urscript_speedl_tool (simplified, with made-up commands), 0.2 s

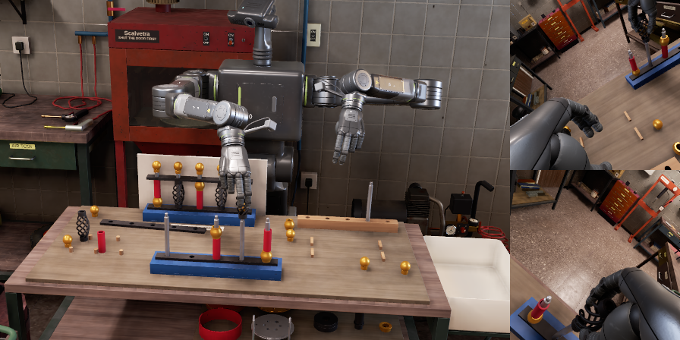R -14 659 1522, 6 100 -5, 10 -5 -99, 28, tips 15 24 124, 24 67 125, 6 66 125, -11 43 56, -22 42 51. L 254 622 1772, -14 99 1, 7 0 100, 41, tips 15 -19 125, 24 -75 126, 6 -75 125, -10 -40 66, -21 -40 59. Base. Camera 1755, 1 35 94, 100 -3 0

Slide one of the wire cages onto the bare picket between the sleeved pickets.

right: speedl(in_tool([-0.002, -0.001, 0.059, 0.00, 0.00, 0.00]), a=5)
right: rq_move(220)
right: set_thumb([0.000, 0.000, 0.000])
right: set_index([0.000, 0.000, 0.000])
right: set_middle([0.000, 0.000, 0.000])
right: set_ring([0.000, 0.000, 0.000])
right: set_little([0.000, 0.000, 0.000])
left: speedl(in_tool([0.000, 0.000, 0.000, 0.00, 0.00, 0.00]), a=5)
left: rq_move(147)
left: set_thumb([0.000, 0.000, 0.000])
left: set_index([0.000, 0.000, 0.000])
left: set_middle([0.000, 0.000, 0.000])
left: set_ring([0.000, 0.000, 0.000])
left: set_little([0.000, 0.000, 0.000])
set_base([0.000, 0.000, 0.00])
